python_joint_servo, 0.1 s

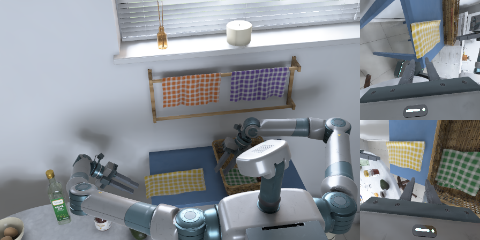R joints 92 27 -91 108 98 -60 78, 556 51 122, -1 50 -87, 0 -87 -50, 35. L joints 83 63 -103 60 149 -89 -21, 579 458 47, -12 -80 -58, -7 -58 81, 35. Torso joints 604. Base. Camera -752 311 1364, 81 -5 -58, -10 -99 -5
right.servo_j([1.600, 0.476, -1.585, 1.879, 1.702, -1.046, 1.368])
right.gripper.move(0.035)
left.servo_j([1.442, 1.104, -1.791, 1.048, 2.604, -1.552, -0.367])
left.gripper.move(0.035)
torso.move(0.604)
base.move(0.000, 0.000, 0.000)

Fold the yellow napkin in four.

right.servo_j([1.626, 0.521, -1.568, 1.930, 1.711, -1.062, 1.383])
left.servo_j([1.427, 1.090, -1.781, 1.008, 2.621, -1.573, -0.403])
